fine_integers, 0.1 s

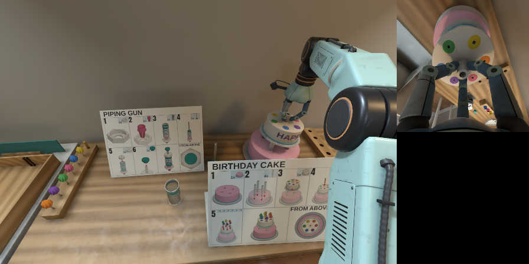R 552 -214 1046, 1 0 -100, 43 -90 1, 16, tips 0 -16 147, 14 8 146, -13 8 146. Base. Head -6 42. Camera 61 201 1445, 73 -7 -67, -10 -100 0
55202,-21433,104615,30611,6886,203,1606,0,-1645,14679,1442,813,14622,-1291,783,14603,0,0,0,-985,7403

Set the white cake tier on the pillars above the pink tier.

55161,-21366,104521,30604,6815,173,1519,0,-1740,14672,1546,918,14621,-1384,884,14593,-4,0,0,-985,7403
